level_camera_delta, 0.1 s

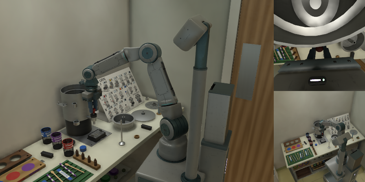R -254 658 1340, 0 100 0, 59 0 81, 24. Base. Camera 842, 0 38 93, 100 1 0

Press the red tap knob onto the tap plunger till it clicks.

R500503500500500500476 B500500500
